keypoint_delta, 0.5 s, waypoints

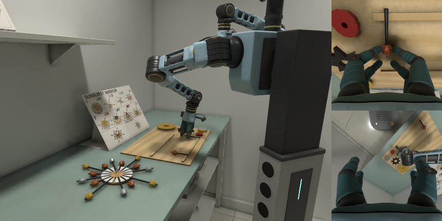R 284 20 1196, 0 100 0, -93 0 -36, 112, tips 19 -66 131, 19 66 131, -19 66 131, -19 -66 131. L 116 435 1227, -16 99 6, -37 0 -93, 21, tips 19 18 131, 19 -18 131, -19 -18 131, -19 16 131. Base. Camera 464, 0 24 97, 100 -1 0

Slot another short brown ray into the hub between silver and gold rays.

R500500500499500500499500500m500500500r500500500 L500501500507500517493500484t500490497i500516495m500515494r500485494 B500500500
